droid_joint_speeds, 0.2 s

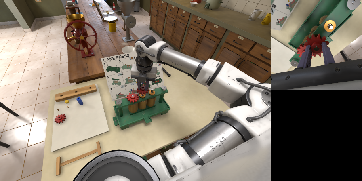R joints 90 102 -83 117 -76 90 63, 608 -216 243, 0 0 -100, -58 -82 0, 27. Torso joints 675. Base. Head -22 49. Camera 243 -29 684, 61 -25 -75, -37 -93 0

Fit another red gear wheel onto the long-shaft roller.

[-0.01, -0.03, -0.06, 0.01, -0.05, -0.04, 0.01, 1.00, 0.000, 0.000, 0.000, 0.00, 0.00, 0.00]
